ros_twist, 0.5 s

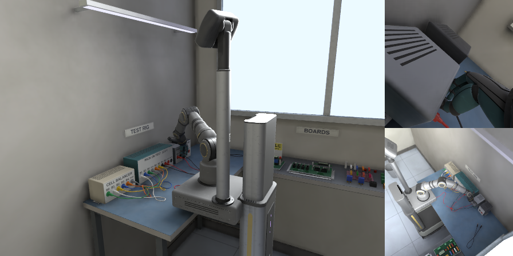R 494 -400 54, 12 5 -99, 0 -100 -5, 13, tips 13 27 104, 18 52 105, 3 52 105. Base. Camera -428 993 625, 50 -84 -22, -86 -51 -2

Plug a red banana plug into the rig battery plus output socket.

twist: {linear: {x: -0.087, y: 0.001, z: 0.049}, angular: {x: 0.02, y: 0.02, z: 0.00}}
gripper: {position: 0.021}
thumb: {thumb_x: 0.000, thumb_y: -0.002, thumb_z: 0.000}
index: {index_x: -0.001, index_y: 0.002, index_z: 0.000}
middle: {middle_x: 0.000, middle_y: 0.000, middle_z: 0.000}
cmd_vel: {linear: {x: 0.000, y: 0.000}, angular: {z: 0.000}}
